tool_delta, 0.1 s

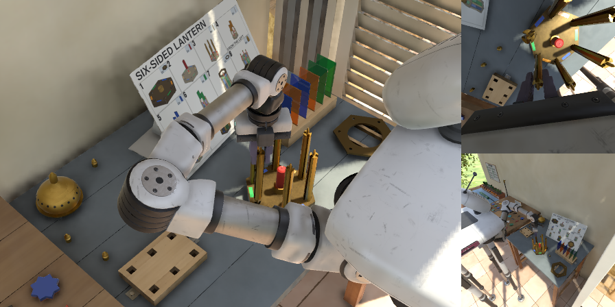R 72 937 890, 0 100 0, 99 0 12, 18. Base. Camera 1123, 1 72 69, 100 -1 0

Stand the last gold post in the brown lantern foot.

R500500503500500500482
